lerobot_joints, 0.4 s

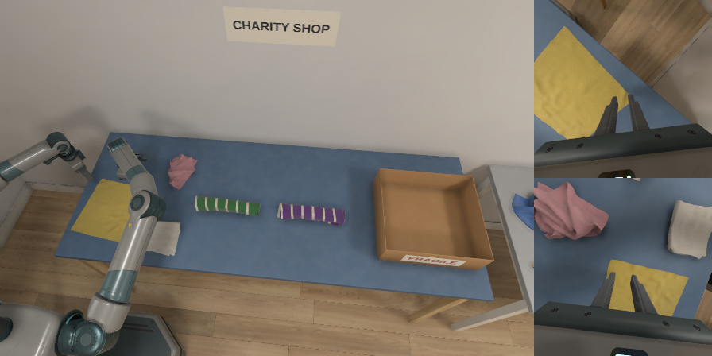R joints 107 15 -111 63 115 -86 -44, 730 -110 929, -7 0 -100, -100 4 7, 36. L joints 101 20 -100 63 101 -89 0, 758 155 922, 1 0 -100, 67 74 1, 24. Torso joints 594. Base. Camera 3 -807 2245, 53 7 -85, 10 -99 -2
{"right_j1.pos": 106.8, "right_j2.pos": 14.7, "right_j3.pos": -111.4, "right_j4.pos": 62.7, "right_j5.pos": 114.8, "right_j6.pos": -85.7, "right_j7.pos": -44.5, "right_grip.pos": 28, "left_j1.pos": 100.9, "left_j2.pos": 19.9, "left_j3.pos": -100.0, "left_j4.pos": 62.7, "left_j5.pos": 101.4, "left_j6.pos": -88.8, "left_j7.pos": -0.3, "left_grip.pos": 19, "t1.pos": 594.2, "forward.pos": 0.0, "left.pos": 0.0, "turn_left.pos": 0.0}

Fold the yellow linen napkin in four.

{"right_j1.pos": 111.1, "right_j2.pos": 18.9, "right_j3.pos": -112.1, "right_j4.pos": 77.4, "right_j5.pos": 112.8, "right_j6.pos": -80.6, "right_j7.pos": -33.4, "right_grip.pos": 28, "left_j1.pos": 101.9, "left_j2.pos": 23.2, "left_j3.pos": -98.0, "left_j4.pos": 71.5, "left_j5.pos": 101.1, "left_j6.pos": -90.3, "left_j7.pos": -12.6, "left_grip.pos": 21, "t1.pos": 593.6, "forward.pos": 0.1, "left.pos": 0.0, "turn_left.pos": 0.0}
